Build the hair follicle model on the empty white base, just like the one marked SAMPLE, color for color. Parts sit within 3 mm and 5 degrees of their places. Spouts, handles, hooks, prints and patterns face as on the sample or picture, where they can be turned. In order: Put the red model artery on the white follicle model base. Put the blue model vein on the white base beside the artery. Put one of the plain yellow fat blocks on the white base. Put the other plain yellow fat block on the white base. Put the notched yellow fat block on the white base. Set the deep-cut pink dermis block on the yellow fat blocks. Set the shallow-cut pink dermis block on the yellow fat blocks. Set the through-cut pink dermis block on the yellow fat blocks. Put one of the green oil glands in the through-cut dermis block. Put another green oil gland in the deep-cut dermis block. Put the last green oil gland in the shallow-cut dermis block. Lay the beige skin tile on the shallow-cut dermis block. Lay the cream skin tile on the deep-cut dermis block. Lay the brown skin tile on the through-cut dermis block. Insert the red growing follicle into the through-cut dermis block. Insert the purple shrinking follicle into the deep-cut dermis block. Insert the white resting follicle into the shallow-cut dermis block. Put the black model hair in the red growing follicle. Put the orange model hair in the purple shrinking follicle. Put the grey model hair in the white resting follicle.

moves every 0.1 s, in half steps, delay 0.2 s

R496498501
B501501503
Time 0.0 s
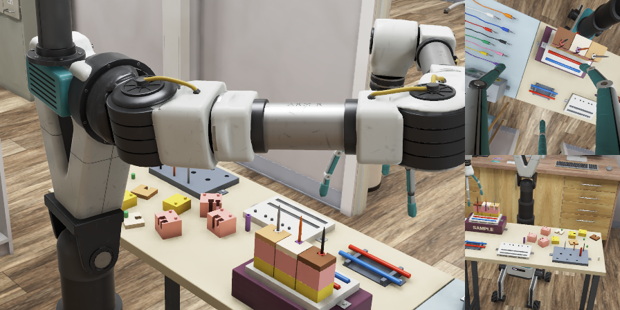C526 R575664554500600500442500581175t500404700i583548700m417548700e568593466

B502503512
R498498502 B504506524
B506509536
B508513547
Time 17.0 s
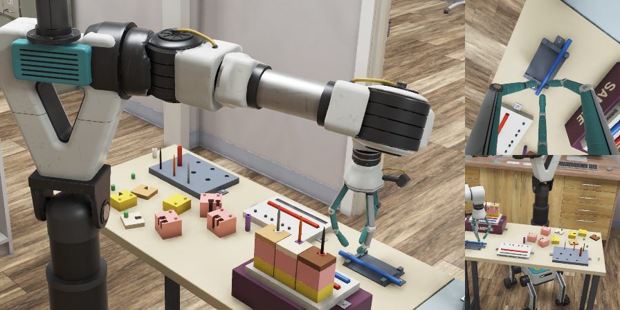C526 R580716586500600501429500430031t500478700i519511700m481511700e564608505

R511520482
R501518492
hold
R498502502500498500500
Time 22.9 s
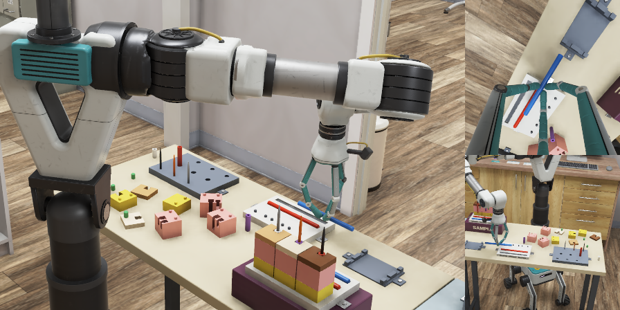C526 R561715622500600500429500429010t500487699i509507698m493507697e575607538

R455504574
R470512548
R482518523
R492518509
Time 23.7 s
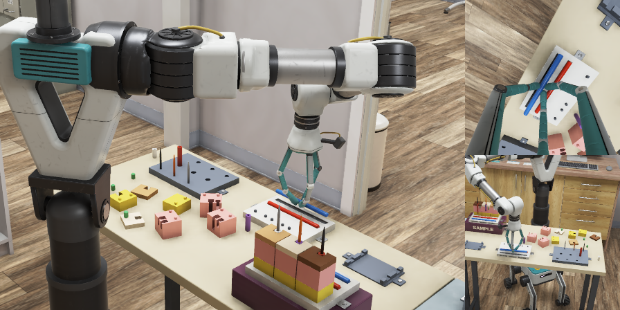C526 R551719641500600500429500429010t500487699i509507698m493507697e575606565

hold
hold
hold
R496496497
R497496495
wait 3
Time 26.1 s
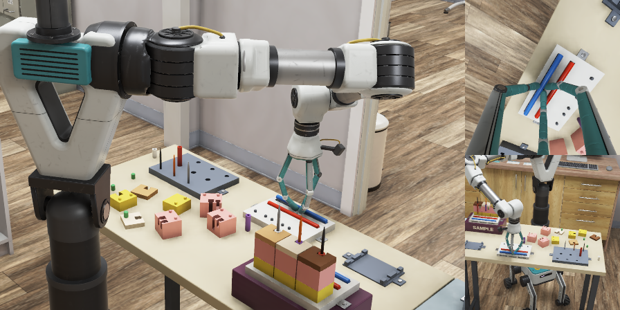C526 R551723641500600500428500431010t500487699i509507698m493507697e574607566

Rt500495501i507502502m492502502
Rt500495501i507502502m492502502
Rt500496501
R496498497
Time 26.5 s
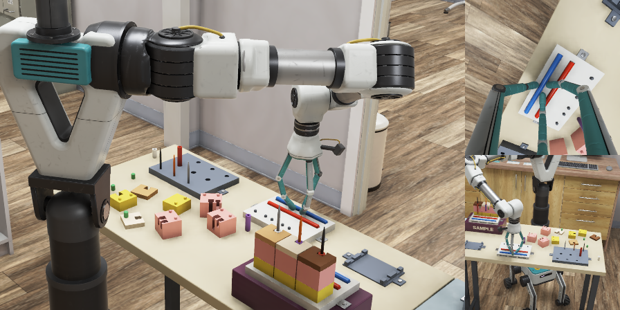C526 R551722641500600500428500431022t500482699i514508699m485509699e574607566

Rt500499500m498501500
Rt500501499
Ri502502500
Rt500501500m501500500
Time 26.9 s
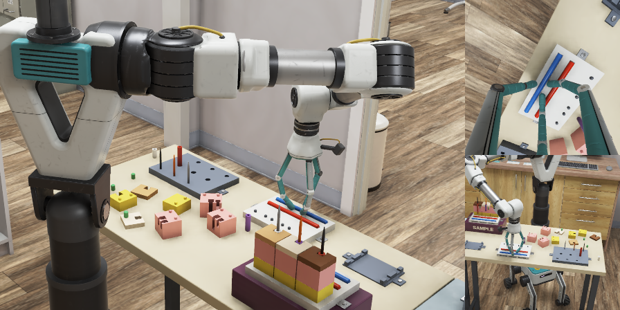C526 R551722641500600500428500431026t500480700i516508700m483509700e574607566

Ri502502500
R488490500
R473478502500498498500m501500500
R444456505500494498500i499500500m501500500
R415440508500492498500i498499500
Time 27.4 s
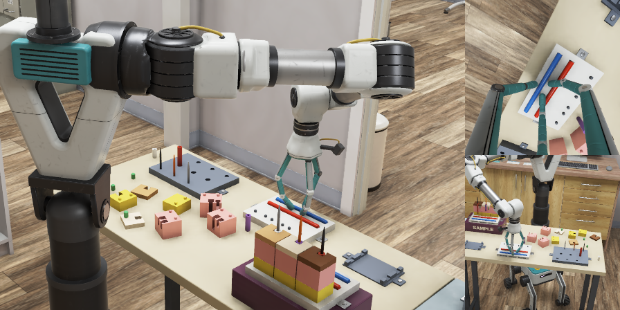C526 R550722641500600500428500430026t500481700i518510699m484509700e574607566

R384438513500490500500e493482541
R359450517500488500500
R345468517500486500500
R337484517500484500500
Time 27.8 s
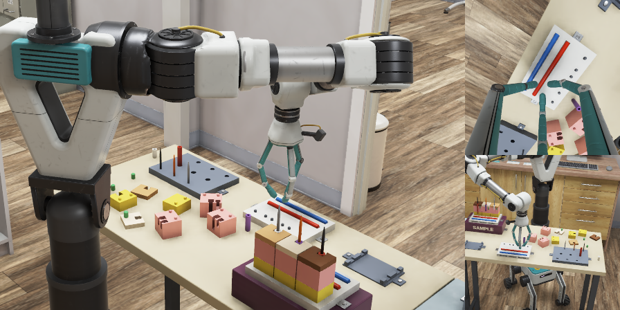C526 R534713643500600500432501427024t500481700i516509699m484509699e573604572

R335494515500484500500e461500613
R335498517500484502500t500498500i502501500m498501500e449502621
R335498517500486502500t500492500i507504500m493504500e438500626
R337498517500486502500t500487500i511506500m488507500
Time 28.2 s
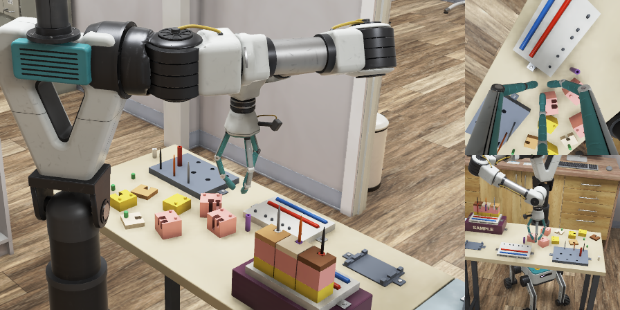C526 R510711646501600500438501422024t500481700i516509699m484509699e569604586

R337498515500486500500t500484500i514508500m486508500
R337498515500486500500t500486500i513507500m487507500
R335498517500484500500
R335498517500484502500e389516607
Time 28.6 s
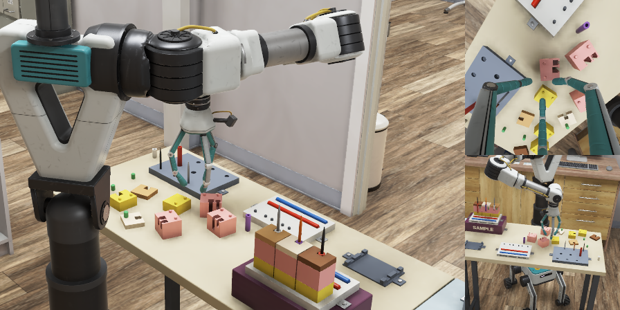C526 R480711649501600500445501416060t500463700i531518700m469518700e553605613

R335498517500484502500e382510600
R337498517500486502500
R337500515502486500500
R339498516502486500500
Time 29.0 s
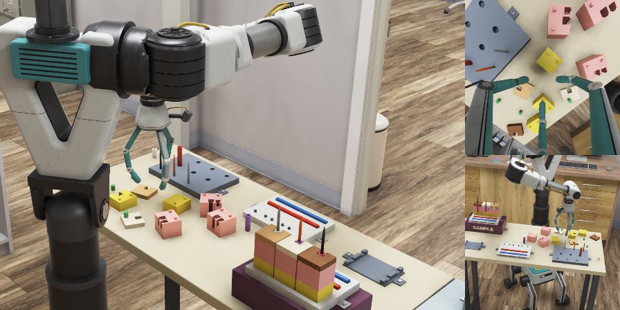C526 R457711652501600500452500412068t500459700i535520699m465520699e538607627

R354500514502486500500
R372502513500488502500
R403516508
R432528505502494502500
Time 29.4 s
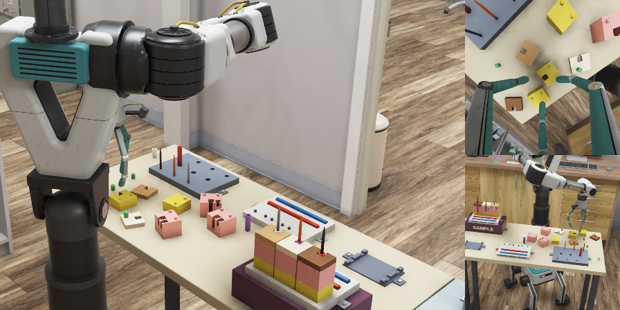C526 R429711655501600500460500408068t500459700i535520699m465520699e511611642

R463534502
R484530501502498500500
R494518499
hold
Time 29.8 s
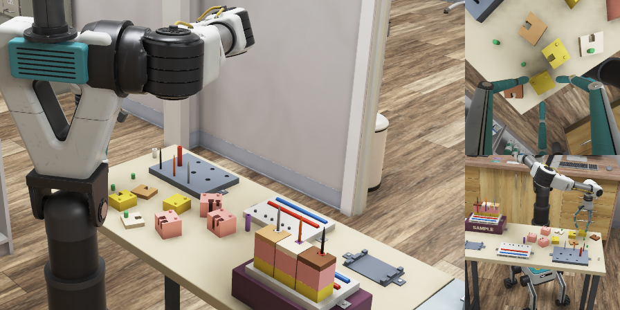C526 R420716656500600500463500407068t500459700i535520699m465520699e503615644

hold
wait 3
R500500500
hold
hold
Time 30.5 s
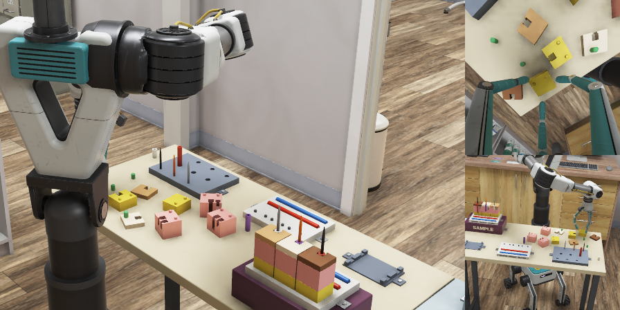C526 R420718656500600500463500407068t500459700i535520699m465520699e503615644

hold
R500510498
R500520498
R500530500
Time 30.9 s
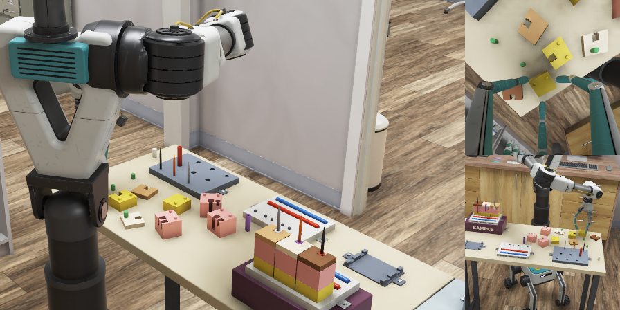C526 R420718656500600500463500407068t500459700i535520699m465520699e503616644

R500530500
R498524500
R496518497t500503500i497499500m503499500
R496510497t500505500i496498500m504498500
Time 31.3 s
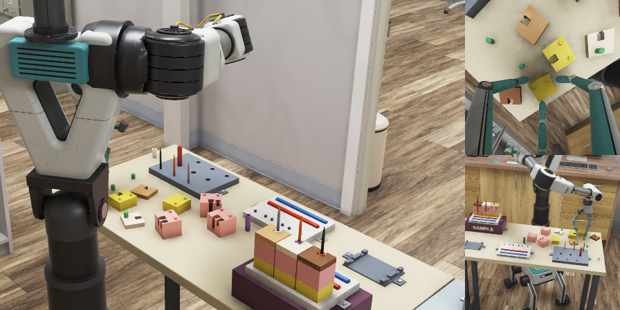C526 R421722656500600500462500407068t500459700i535520699m465520699e503618644

R498506498t500505500i496498500m504498500
R498502500t500505500i496497500m504497500
Rt500505500i496497500m504497500
Rt500505500i496497500m504497500
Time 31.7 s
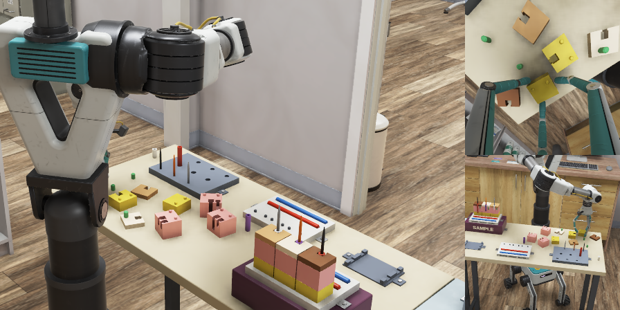C526 R421725656500600500463500407058t500465700i531518700m469518700e502620643

Rt500501500i495498500m501500500
Rt500504499i495497499m505497499
Rt500511497i488493496m514492496
Rt500517496i481489494m522487494
Rt500517496i480488494m522487494
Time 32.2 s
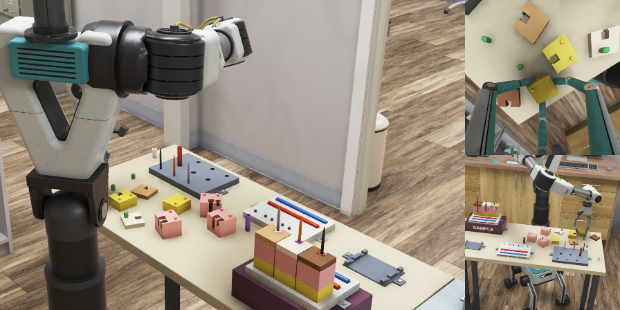C526 R421725656500600500463500407053t500468700i528516700m471517700e502620643

R498494498m522486494
R498490498t500516496i480489494m521486494
R498478498e504482503
R500462498
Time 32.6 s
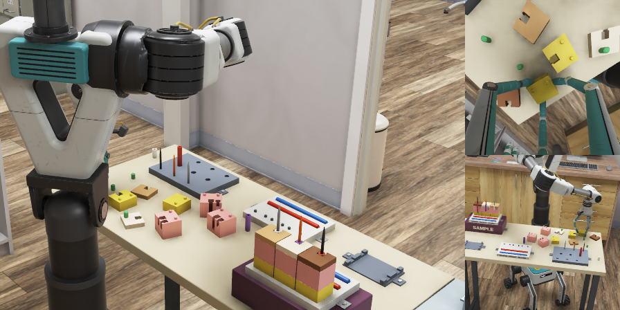C526 R421725656500600500463500407050t500469699i527515699m473517699e502620643

R511446496500490500500
R528432492500474500500
R555430489500450500500
R582436483500426500500m520485493
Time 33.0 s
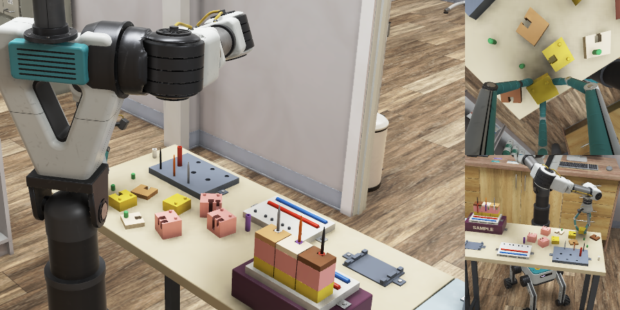C526 R422717656500600500467500406050t500469699i526515699m472517699e505614644

R609450480500406500500
R626466476498390500500
R634480474498382498500e622468437
R636490472498378498500e617468430
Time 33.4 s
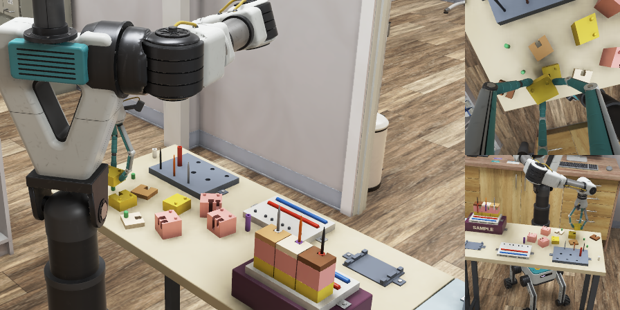C526 R438708653500600501514501401050t500469699i526515699m472516699e521607638

R636494472500376498500e617472420
R636498474500376500500e612476413
R636498474500376500500
R636498474498376500500
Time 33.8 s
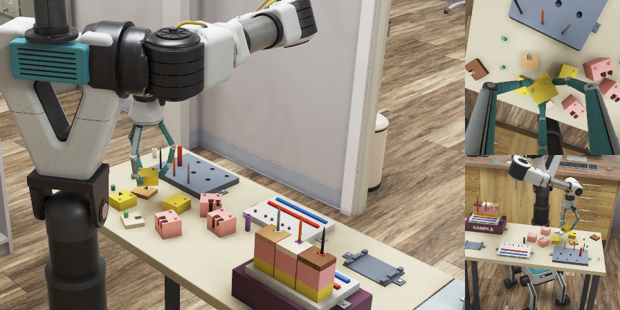C526 R462707649500600500574500433050t500469699i526515699m472516699e541602626

R636498472498376498500
R636496472498376498500e591484383
R636496474500376498500e581486380
R636496474500376498500e574492374
